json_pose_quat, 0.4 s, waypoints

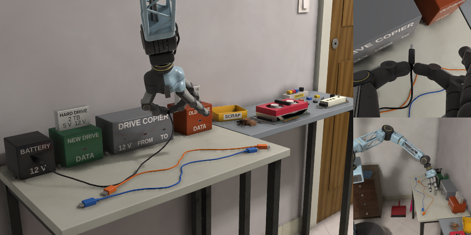R 830 -126 909, 26 -46 -85, -73 -67 13, 4, tips 0 -15 159, 30 94 176, 0 12 161, -30 107 171. Camera 56 865 1242, 58 -77 -27, -80 -60 -2
{"arm": {"position": [0.830, -0.126, 0.909], "rotation": [0.166, 0.887, -0.372, 0.218], "gripper": 0.004, "thumb": [0.000, -0.015, 0.159], "index": [0.030, 0.094, 0.176], "middle": [0.000, 0.012, 0.161], "ring": [-0.030, 0.107, 0.171]}}

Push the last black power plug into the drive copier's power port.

{"arm": {"position": [0.873, -0.055, 0.867], "rotation": [0.127, 0.934, -0.227, 0.243], "gripper": 0.000, "thumb": [0.000, 0.004, 0.146], "middle": [0.000, -0.018, 0.140]}}
